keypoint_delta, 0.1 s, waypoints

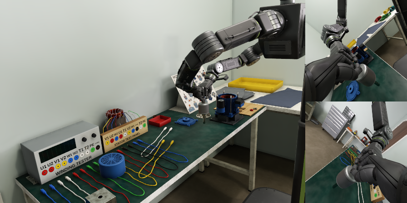R 256 416 1305, -16 97 -18, -65 -24 -72, 0, tips 29 55 86, 17 35 53, 4 33 54, -8 31 49, -19 32 45. L 225 415 1271, 15 97 18, -64 24 -73, 0, tips 29 -54 86, 18 -35 53, 4 -33 54, -9 -32 50, -18 -31 46. Base. Camera 627, -2 29 96, 100 8 0

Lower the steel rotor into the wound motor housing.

R495497491501501504501502504t501501500i501503504m499503502r500500501l500500500 L505498505499501496499501496t500500500i501498503m499497504r500500500l500500500 B491458491
